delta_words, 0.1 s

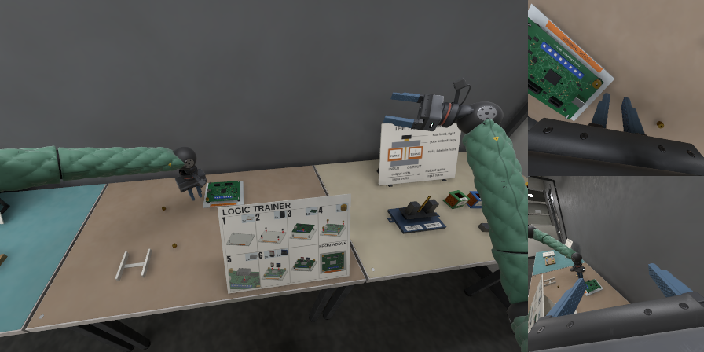R 397 289 630, -87 7 49, 47 -23 85, 110. L -297 696 632, 0 100 0, -82 0 -57, 22. Base. Camera 766, 0 67 74, 100 0 0

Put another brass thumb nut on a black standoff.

R left 1 tipaway 0 L left 39 down 5 near 5 ccw 10 open 16 B500500500
